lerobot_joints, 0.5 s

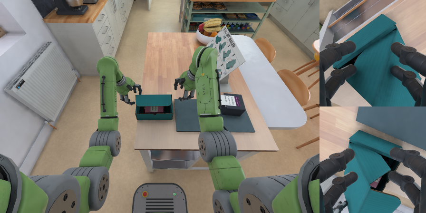R joints -4 -1 74 50 135 143 -67, 576 -116 189, 19 20 -96, -91 -32 -25, 45, tips 18 -31 147, 18 30 147, -18 30 146, -18 -30 147. L joints 2 17 31 76 81 -153 -143, 592 147 132, 14 -25 -96, 81 -52 26, 45, tips 18 31 147, 18 -30 147, -18 -31 146, -18 34 146. Torso joints 793. Base. Head 0 55. Camera 109 -1 729, 57 0 -82, 0 -100 0
{"right_j1.pos": -4.3, "right_j2.pos": -1.1, "right_j3.pos": 74.2, "right_j4.pos": 49.8, "right_j5.pos": 135.3, "right_j6.pos": 142.5, "right_j7.pos": -66.8, "right_grip.pos": 36, "right_thumb_x.pos": 18.5, "right_thumb_y.pos": -30.7, "right_thumb_z.pos": 146.9, "right_index_x.pos": 18.4, "right_index_y.pos": 30.2, "right_index_z.pos": 146.6, "right_middle_x.pos": -18.4, "right_middle_y.pos": 30.4, "right_middle_z.pos": 146.4, "right_ring_x.pos": -18.4, "right_ring_y.pos": -30.4, "right_ring_z.pos": 146.8, "left_j1.pos": 1.7, "left_j2.pos": 16.9, "left_j3.pos": 31.3, "left_j4.pos": 76.0, "left_j5.pos": 81.3, "left_j6.pos": -153.5, "left_j7.pos": -142.6, "left_grip.pos": 36, "left_thumb_x.pos": 18.4, "left_thumb_y.pos": 30.8, "left_thumb_z.pos": 146.6, "left_index_x.pos": 18.4, "left_index_y.pos": -30.3, "left_index_z.pos": 146.7, "left_middle_x.pos": -18.4, "left_middle_y.pos": -30.8, "left_middle_z.pos": 146.2, "left_ring_x.pos": -18.4, "left_ring_y.pos": 34.3, "left_ring_z.pos": 146.1, "t1.pos": 793.5, "forward.pos": 0.0, "left.pos": 0.0, "turn_left.pos": 0.0, "pan.pos": 0.0, "tilt.pos": 55.0}

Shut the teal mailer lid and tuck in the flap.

{"right_j1.pos": -22.0, "right_j2.pos": -3.3, "right_j3.pos": 79.1, "right_j4.pos": 53.0, "right_j5.pos": 112.9, "right_j6.pos": 148.5, "right_j7.pos": -42.7, "right_grip.pos": 46, "right_thumb_x.pos": 18.5, "right_thumb_y.pos": -37.5, "right_thumb_z.pos": 146.8, "right_index_x.pos": 18.4, "right_index_y.pos": 37.5, "right_index_z.pos": 146.6, "right_middle_x.pos": -18.4, "right_middle_y.pos": 37.7, "right_middle_z.pos": 146.4, "right_ring_x.pos": -18.4, "right_ring_y.pos": -37.6, "right_ring_z.pos": 146.8, "left_j1.pos": 1.9, "left_j2.pos": 16.4, "left_j3.pos": 31.5, "left_j4.pos": 76.2, "left_j5.pos": 81.5, "left_j6.pos": -153.7, "left_j7.pos": -142.7, "left_grip.pos": 43, "left_thumb_x.pos": 18.4, "left_thumb_y.pos": 35.8, "left_thumb_z.pos": 146.6, "left_index_x.pos": 18.4, "left_index_y.pos": -35.4, "left_index_z.pos": 146.7, "left_middle_x.pos": -18.4, "left_middle_y.pos": -34.6, "left_middle_z.pos": 146.2, "left_ring_x.pos": -18.4, "left_ring_y.pos": 35.5, "left_ring_z.pos": 146.5, "t1.pos": 793.4, "forward.pos": 0.0, "left.pos": -0.1, "turn_left.pos": 0.0, "pan.pos": 0.1, "tilt.pos": 54.9}
